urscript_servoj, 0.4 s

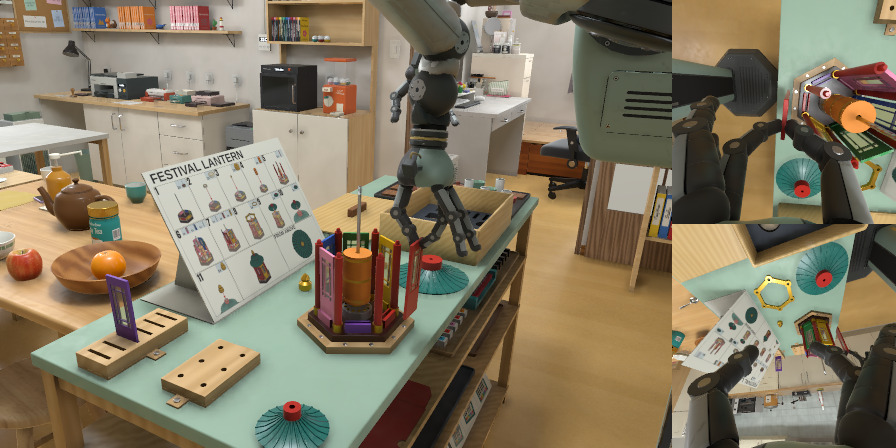R joints 127 75 -127 97 -70 33 -50, 503 -396 1127, 11 48 -87, -97 24 1, 59, tips 0 -39 145, 23 102 130, 0 37 146, -23 102 129. L joints 105 -5 -114 113 -70 10 22, 338 -14 993, -4 19 -98, 100 -6 -5, 0, tips 0 9 144, 23 -79 145, 0 -8 146, -23 -86 142. Torso joints 842. Base. Camera 78 792 1310, 43 -84 -33, -89 -46 1
servoj([2.2138, 1.3129, -2.2097, 1.7003, -1.2156, 0.5735, -0.8672]) # right
rq_move(136) # right
set_thumb([0.000, -0.039, 0.145]) # right
set_index([0.023, 0.102, 0.130]) # right
set_middle([0.000, 0.037, 0.146]) # right
set_ring([-0.023, 0.102, 0.129]) # right
servoj([1.8283, -0.0896, -1.9894, 1.9776, -1.2229, 0.1813, 0.3805]) # left
rq_move(255) # left
set_thumb([0.000, 0.009, 0.144]) # left
set_index([0.023, -0.079, 0.145]) # left
set_middle([0.000, -0.008, 0.146]) # left
set_ring([-0.023, -0.086, 0.142]) # left
set_torso([0.842])
set_base([0.000, 0.000, 0.0000])

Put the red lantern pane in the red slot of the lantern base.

servoj([2.2149, 1.3146, -2.2098, 1.7011, -1.2175, 0.5735, -0.8683]) # right
set_ring([-0.023, 0.102, 0.130]) # right
servoj([1.8244, -0.0963, -1.9989, 1.9442, -1.2129, 0.1896, 0.3686]) # left
set_thumb([0.000, -0.008, 0.135]) # left
set_middle([0.000, 0.019, 0.130]) # left
set_base([0.000, 0.000, -0.0006])
